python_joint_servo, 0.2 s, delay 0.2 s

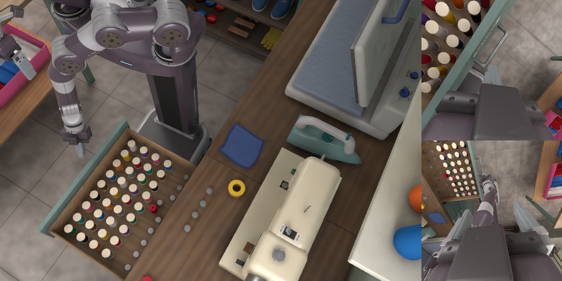R joints -11 9 -9 126 0 53 11, 355 -133 1296, 0 0 -100, 0 -100 0, 94. L joints -52 83 26 59 100 -24 -28, 383 -83 810, 39 15 -91, 38 -93 1, 0. Torso joints 916. Camera 647 612 2099, -38 -19 -91, -46 89 0
right.servo_j([-0.194, 0.165, -0.157, 2.204, 0.000, 0.930, 0.194])
right.gripper.move(0.094)
left.servo_j([-0.910, 1.455, 0.456, 1.025, 1.743, -0.414, -0.487])
left.gripper.move(0.000)
torso.move(0.916)

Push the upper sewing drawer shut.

right.servo_j([-0.193, 0.165, -0.157, 2.204, 0.001, 0.930, 0.192])
left.servo_j([-0.899, 1.570, 0.417, 0.940, 1.738, -0.401, -0.500])
